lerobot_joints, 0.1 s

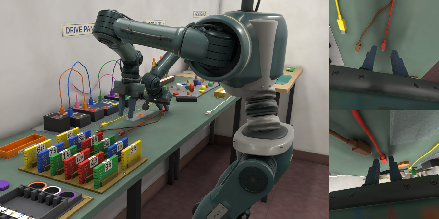R joints 90 27 -128 96 71 -95 -17, 435 -288 820, 2 -71 -71, 100 3 -1, 21. L joints 99 12 -117 94 95 -74 -16, 432 51 874, 1 18 -98, -100 9 0, 34. Torso joints 391. Base. Camera -257 1203 1282, 40 -87 -28, -90 -43 4
{"right_j1.pos": 89.9, "right_j2.pos": 26.9, "right_j3.pos": -128.3, "right_j4.pos": 95.7, "right_j5.pos": 70.7, "right_j6.pos": -94.9, "right_j7.pos": -16.9, "right_grip.pos": 19, "left_j1.pos": 99.2, "left_j2.pos": 12.1, "left_j3.pos": -117.1, "left_j4.pos": 94.2, "left_j5.pos": 95.1, "left_j6.pos": -74.4, "left_j7.pos": -15.8, "left_grip.pos": 31, "t1.pos": 390.7, "forward.pos": 0.0, "left.pos": 0.0, "turn_left.pos": 0.0}

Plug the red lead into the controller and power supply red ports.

{"right_j1.pos": 89.1, "right_j2.pos": 26.7, "right_j3.pos": -128.5, "right_j4.pos": 95.0, "right_j5.pos": 70.1, "right_j6.pos": -94.3, "right_j7.pos": -16.9, "right_grip.pos": 19, "left_j1.pos": 99.1, "left_j2.pos": 12.0, "left_j3.pos": -117.1, "left_j4.pos": 94.1, "left_j5.pos": 95.2, "left_j6.pos": -74.5, "left_j7.pos": -15.9, "left_grip.pos": 31, "t1.pos": 390.7, "forward.pos": 0.0, "left.pos": -0.1, "turn_left.pos": 0.0}
